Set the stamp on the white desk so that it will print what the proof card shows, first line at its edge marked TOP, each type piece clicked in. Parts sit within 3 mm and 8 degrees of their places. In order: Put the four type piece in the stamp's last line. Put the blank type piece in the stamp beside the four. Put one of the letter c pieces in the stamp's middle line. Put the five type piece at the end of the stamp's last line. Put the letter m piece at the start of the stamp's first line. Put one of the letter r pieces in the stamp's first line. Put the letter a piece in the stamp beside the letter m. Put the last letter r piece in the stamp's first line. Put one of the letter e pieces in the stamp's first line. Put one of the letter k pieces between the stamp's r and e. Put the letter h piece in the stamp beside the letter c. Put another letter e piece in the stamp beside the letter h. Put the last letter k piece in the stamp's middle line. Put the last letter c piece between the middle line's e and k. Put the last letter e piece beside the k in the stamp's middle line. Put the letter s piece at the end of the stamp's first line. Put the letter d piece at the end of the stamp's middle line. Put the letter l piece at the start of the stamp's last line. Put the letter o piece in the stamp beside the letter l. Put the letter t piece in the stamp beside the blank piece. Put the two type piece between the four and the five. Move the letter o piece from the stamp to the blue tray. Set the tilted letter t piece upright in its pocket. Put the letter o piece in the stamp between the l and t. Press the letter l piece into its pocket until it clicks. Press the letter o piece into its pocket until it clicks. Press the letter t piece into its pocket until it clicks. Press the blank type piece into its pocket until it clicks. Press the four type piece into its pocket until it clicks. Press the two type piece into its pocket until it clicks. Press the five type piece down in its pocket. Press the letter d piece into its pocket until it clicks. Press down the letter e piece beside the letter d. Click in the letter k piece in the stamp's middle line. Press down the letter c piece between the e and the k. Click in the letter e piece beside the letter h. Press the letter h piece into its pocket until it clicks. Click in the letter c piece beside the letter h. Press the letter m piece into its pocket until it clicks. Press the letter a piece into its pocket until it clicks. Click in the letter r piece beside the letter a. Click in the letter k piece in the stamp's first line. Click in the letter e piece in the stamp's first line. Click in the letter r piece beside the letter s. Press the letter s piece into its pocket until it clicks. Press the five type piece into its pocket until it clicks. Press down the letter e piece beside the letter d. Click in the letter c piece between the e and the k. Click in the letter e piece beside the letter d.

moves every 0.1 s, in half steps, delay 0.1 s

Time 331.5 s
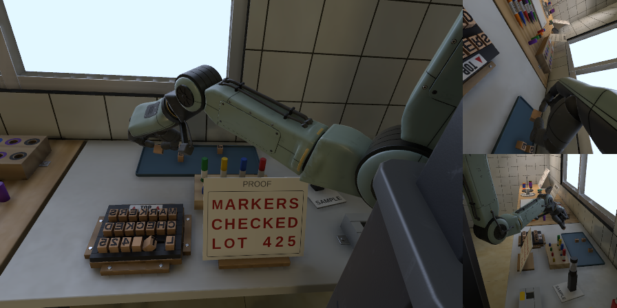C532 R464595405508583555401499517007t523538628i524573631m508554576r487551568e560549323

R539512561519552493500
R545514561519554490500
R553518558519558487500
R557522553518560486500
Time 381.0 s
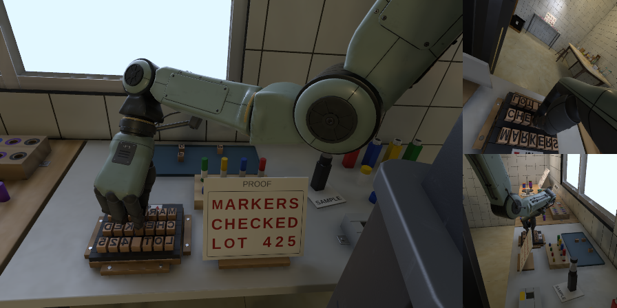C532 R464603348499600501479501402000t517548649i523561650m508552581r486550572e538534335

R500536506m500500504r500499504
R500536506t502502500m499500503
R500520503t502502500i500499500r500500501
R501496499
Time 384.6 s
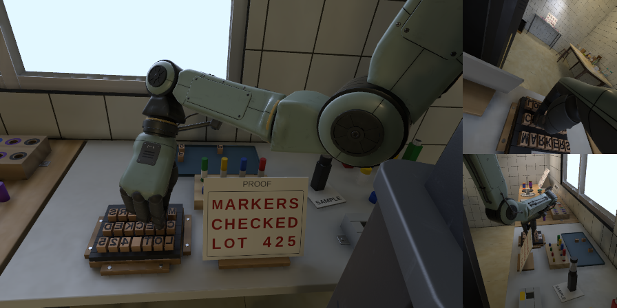C532 R474603349500600501479501402000t518550648i522563650m508553577r486552568e546536332

R499520504
R500498500
R511488499t503511496i502486495
R528490501i502488496
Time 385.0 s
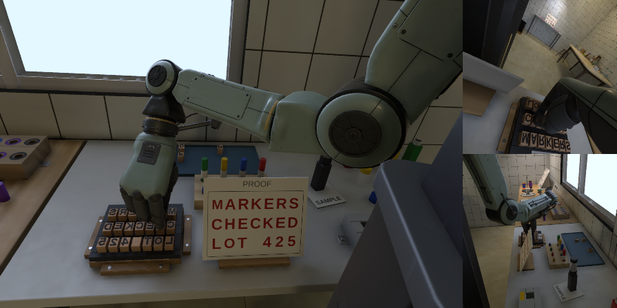C532 R474603349500600500479500402000t517550648i522562650m508554576r486552568e546537332

R531498501t504511496
R518506500
R503514500t504506499i501495499m500499503r500499502
R497522500i501495498m500499505r500498504
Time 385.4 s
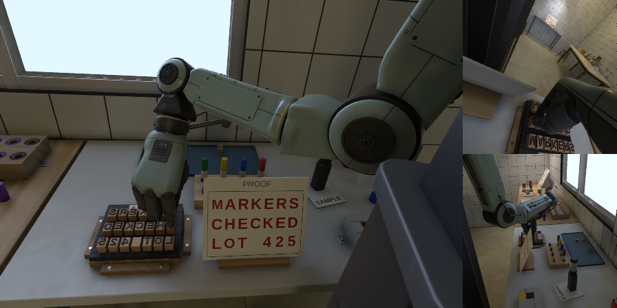C532 R479602349500600500479500402000t516549648i523561650m508554576r486552568e550538330

R498526499t503506499i500497499m500499505r500498505
R500534497t502501500i500501501m500500506r500499506
R501536498m500500506r500499506
R500536503t502509497i501492497
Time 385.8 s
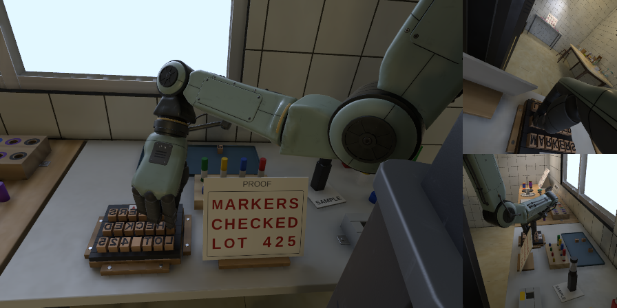C532 R479603349500600501479501402000t518549649i522563651m508552583r487549573e550537331

R499536504t503513496i503482494m500500498r500501498
R499534504t503513496i503480493r500500497
R499520502m500500496r500500497
R501496496m500500496r500501497
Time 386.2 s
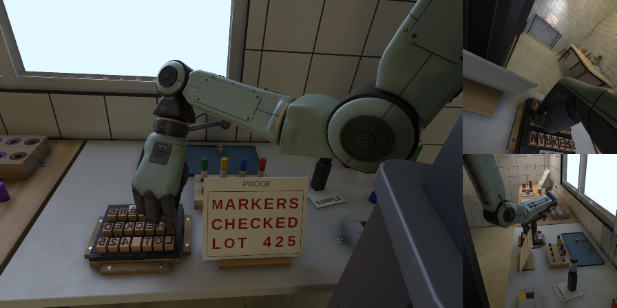C532 R479603350500600501479501402000t519552648i524565651m508553584r486549574e549537331

R501486496r500501497
Rt501500500i498500500
Ri498501500m500500503r500499503
Rt502502500i499499500m500500506r500499505
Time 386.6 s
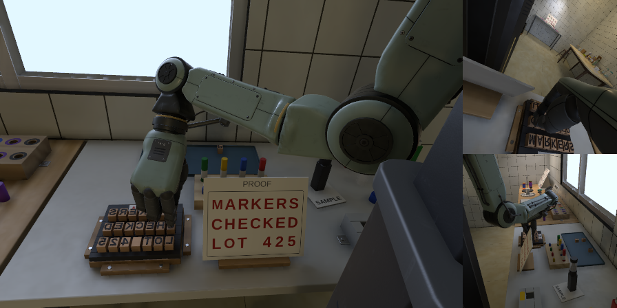C532 R479602349500600501479501402000t518549649i524561650m508553580r486550571e550538330

Rt502505499i500496499m500500506r500499505
Rt503506498i501495498m500500504
R498500514t502508497i501492497m500500499r500500499
R495500539t502501500i500499500m500500499r500500499
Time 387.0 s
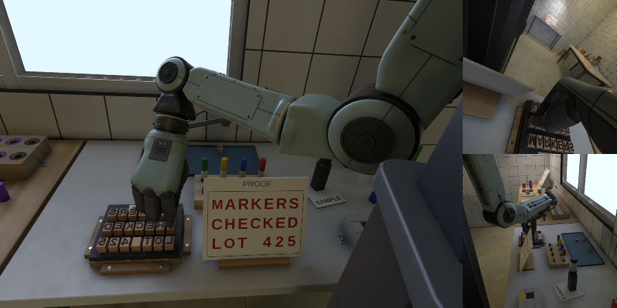C532 R479602349500600500479500402000t518549649i522563650m508552587r487549577e550537330

R496502547i500502501m500500501r500500501
R495502539t502502499m500500503r500500503
R497504521t502503499i501499500
R498506509t502504499i501496499m500500501r500500501
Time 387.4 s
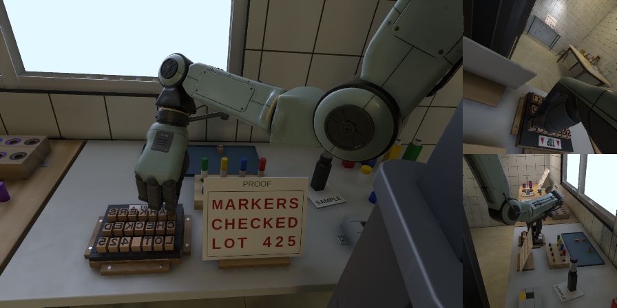C532 R479602357500600500479500402000t518548649i522563651m508552587r487549577e546536335

R500512500t502505498i501495498m500500498r500500498
R501520498t501504499i500496499m500500497r500500497
R503526497t502507498i501493498
R503532497t502512497i501488496m500500497r500501497
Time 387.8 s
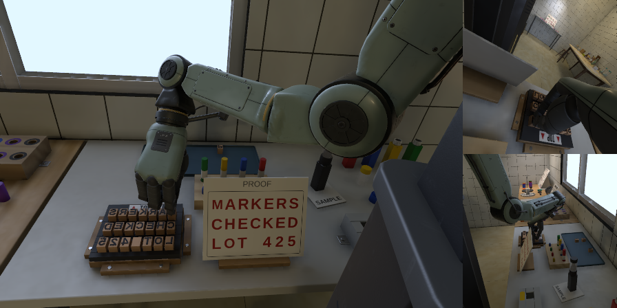C532 R478603359500600500479500402000t518548649i523564651m508552586r487549576e545535336

R503536497t503514496i502485495m500500496r500500497
R501536498t502512497i501487496m500500496r500500497
R502536501t502508498i501491497m500500496r500501497
R500536503t501502500i500497499m500500499r500501499
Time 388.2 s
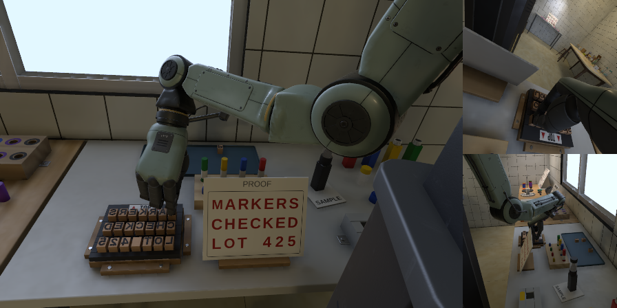C532 R478603359500600501479501402000t518550648i522563651m508553582r487549573e545535336

R502522501t501500500i500497499m500500504r500500503
R501500496m500500506r500499505
R490488494i500497499m500500506r500499505
R471490496t502503499i501497499m500500504r500499504
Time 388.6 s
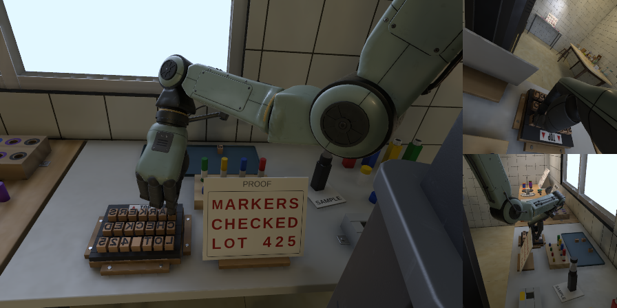C532 R478603359500600501479501402000t518550649i522564651m508552583r487549574e546536336

R471498496t502502499i500500501
R484504497m500500502r500500502
R496512499t502512496i501489496m499500500r500501500
R501522498t502515495i502485495m500500496r500500496
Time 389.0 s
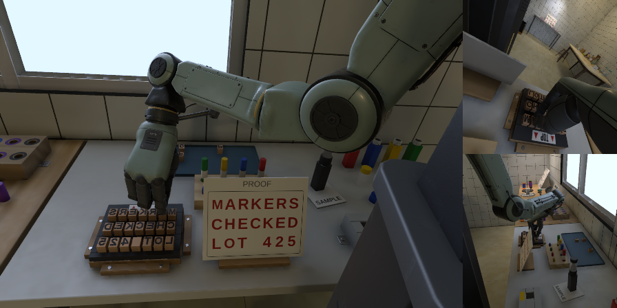C532 R473602358500600500479500402000t518548649i522563651m508552588r487548578e542535337

R503526497
R503532497m500500496r500500497
R501536498m500500496r500500497
R500536500m500500496r500500497
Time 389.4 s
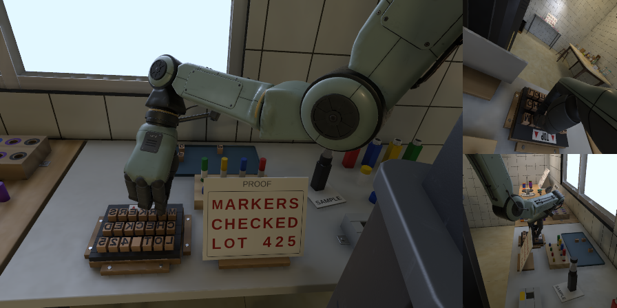C532 R473603358499600501479501402000t518550648i522563651m508552584r487549575e542534338

R500536503m500500496r500501497
R500536506m500500496r500501497
R502522504m500500497r500501497
R500500500m500501497r500501497
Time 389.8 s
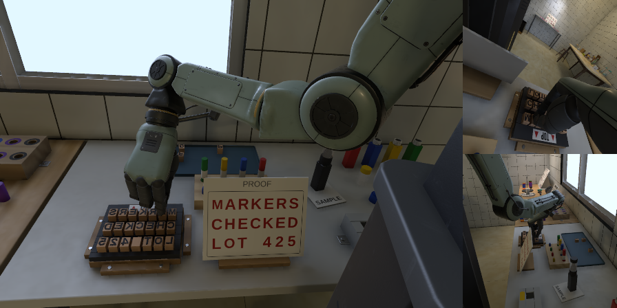C532 R473603359500600500479500402000t518551648i522564651m508552579r487550571e541534338

R490488496
R473488495t503513496m500501499r500502499
R471496493r500501499
R484506497t503512496i502487495
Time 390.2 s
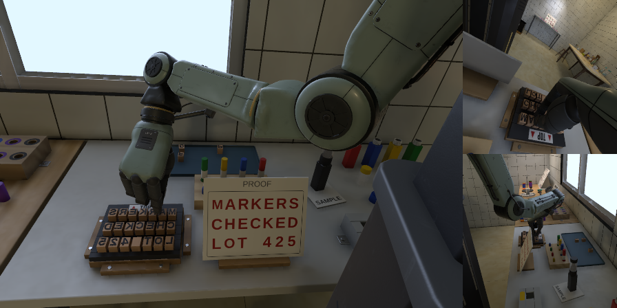C532 R470602358500600500479500402000t518550648i522563651m508554576r487551568e540534338

R496514499t503511497i502488496
R500520500i502488496m500500501r500500501
R501526498
R504532495t503514495i503483493
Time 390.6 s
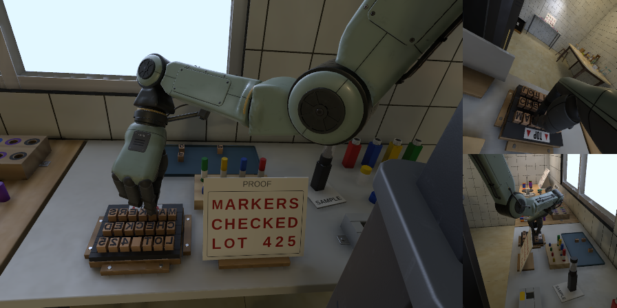C532 R468603358500600500479500402000t518550649i522563651m508554576r487551567e538533339

R503536497
R503536500m500500499
R502536504i503482493r500500499
R500536506t502512496
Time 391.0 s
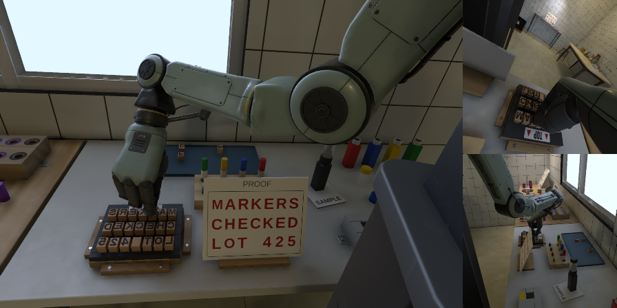C532 R468603358500600501479501402000t518551648i522565651m508554577r487552568e538533339

R500522503
R501498498
R503488497
R501488499t503511496i503486495
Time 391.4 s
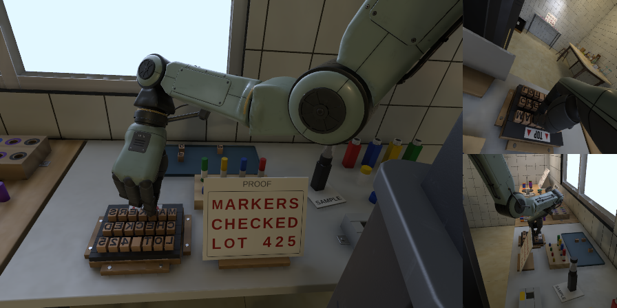C532 R468603358500600501479501402000t518552648i522565651m508554576r487551567e538533339

hold
hold
Rt502513496i501485495
R489502501
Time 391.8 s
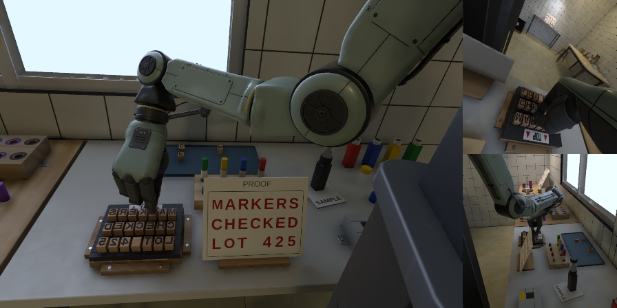C532 R469601358500600500479500402000t518551648i524563651m508554576r487551567e539533339

R470502498t503512496i502486495
R469502496t502506498i501493498m500500502r500500501
R484506497t502502499i501497499m500499504r500499503
R497514497t501501499i500498499m500499506r500498506
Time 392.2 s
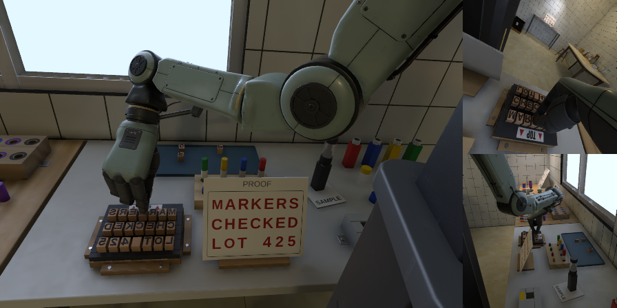C532 R464602357500600500479500402000t518550649i523563651m508554576r487551568e535532340

R501520498t501501499i500499500m500499507r500498506
R501526498m500500506r500499506
R503532497t502508498i501495499
R504536498t502514495i502488495m500500498r500501498
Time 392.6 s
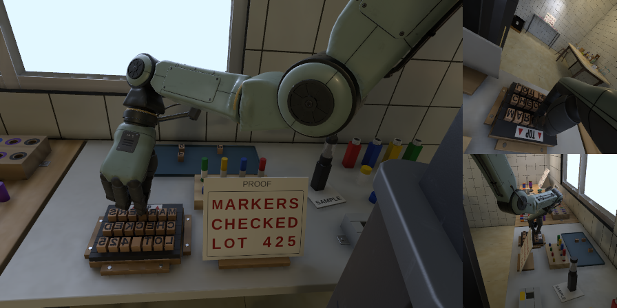C532 R463603357500600501479500402000t518548648i523562650m508552584r487549574e534531341

R503536500i502487495m500500496r500500497
R503536503i503483494r500500497
R502534504t502513496m500500496r500501497
R503520503
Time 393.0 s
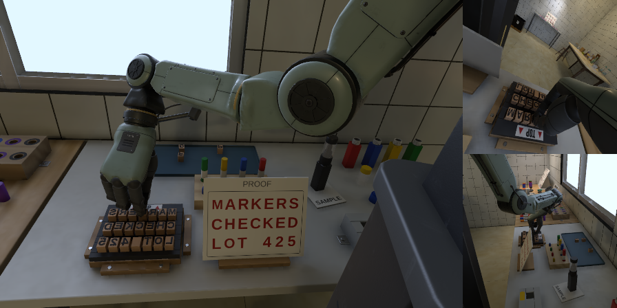C532 R463603358500600501479501402000t519550647i523565651m508553582r487549573e534531341

R505498497t501512497i501481493m500500496r500501497
R495486493
R474488493t502509498i499490497m500501498r500501497
R471498496t501504499i498497499m500501502r500500501
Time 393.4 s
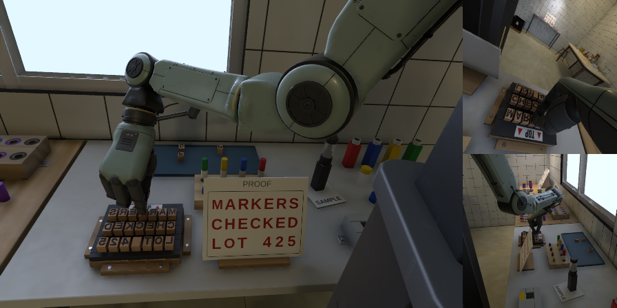C532 R463603357500600501479501402000t519550648i525561650m508553578r487551570e534532341

R486506498t501503499i498498499m500500506r500498505
R496514499t502505499i500496499m500499507r500498507
R501520498i501495498m500499505
R503524497t502506498
